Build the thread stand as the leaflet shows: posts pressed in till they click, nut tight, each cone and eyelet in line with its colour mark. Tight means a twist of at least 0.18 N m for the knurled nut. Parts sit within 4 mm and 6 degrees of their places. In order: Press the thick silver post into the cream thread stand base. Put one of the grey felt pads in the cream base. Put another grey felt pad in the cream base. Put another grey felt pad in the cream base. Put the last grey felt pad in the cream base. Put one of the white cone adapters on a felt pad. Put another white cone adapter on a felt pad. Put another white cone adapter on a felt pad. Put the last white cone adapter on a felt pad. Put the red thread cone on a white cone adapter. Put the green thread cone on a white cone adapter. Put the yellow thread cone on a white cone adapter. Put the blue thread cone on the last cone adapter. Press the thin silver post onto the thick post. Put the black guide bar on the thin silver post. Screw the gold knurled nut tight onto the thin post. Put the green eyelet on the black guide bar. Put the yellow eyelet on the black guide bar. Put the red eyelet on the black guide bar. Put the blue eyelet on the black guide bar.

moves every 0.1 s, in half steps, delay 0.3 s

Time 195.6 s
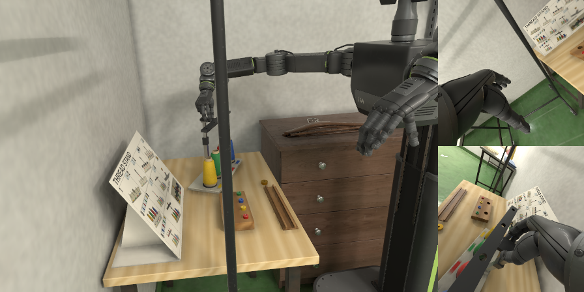C521 R484590564512599495467499406024t513520605i520556605m505556605r491536547l482535543e558541589 L570555379500600500599500514081t513510603i518411604m503410605r489410602l476412586e668515376

hold
Rt500507499i500497499m500497499
Rt499500500i500499500m500499500
Rt500499500i500501500m500501500
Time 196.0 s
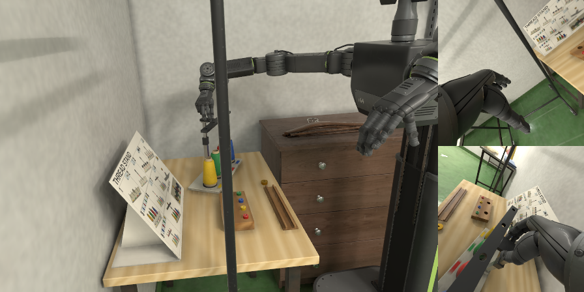C521 R484590564512599495467500406024t513520605i520556605m505556605r491536547l482535543e558541589 L570555379500600500599500514081t513510603i518411604m503410605r489410602l476412586e668515376

Rt500499500i500502500m500502500
Rt501499500i500503500m500503500
Rt501498500i500503500m500503500
R503492500t500496500i500505500m500505500r500499503l500498502
